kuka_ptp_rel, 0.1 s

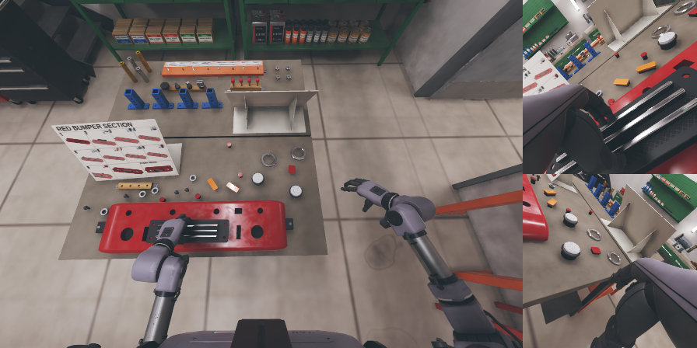R joints -20 49 114 59 -50 -22, 390 -390 142, 3 1 -100, 82 57 3, 96, tips 15 -12 123, 26 105 124, 5 106 125, -16 106 122, -40 102 103. L joints -41 10 131 2 -52 10, 265 302 119, 3 0 -100, -100 -1 -3, 47, tips 14 -14 124, 23 -76 125, 5 -76 125, -12 -43 56, -28 -40 51. Torso joints 668. Base. Head 0 69. Camera 216 0 875, 36 0 -93, 0 -100 0

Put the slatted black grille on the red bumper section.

R: PTP_REL {A1 -0.02, A2 0.05, A3 -0.01, A4 0.03, A5 0.04, A6 0.00}
L: PTP_REL {A1 0.01, A2 -0.07, A3 0.00, A4 0.00, A5 -0.01, A6 -0.06}
L: GRIP(32.4)
